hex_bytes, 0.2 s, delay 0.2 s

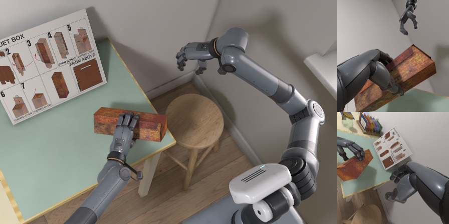R 231 1141 766, 1 100 0, -94 0 35, 40, tips 17 18 124, 26 75 124, 6 75 124, -15 76 121. L 54 1320 615, 32 59 74, 5 77 -64, 74, tips 17 2 125, 27 -88 126, 6 -87 125, -16 -87 121. Base. Camera 1482, 12 88 46, 99 -13 0

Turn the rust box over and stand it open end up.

80080080080080080095480080080080080080080080080080080080081981E8168016E996563D800800800800800800800800800800800800800800800
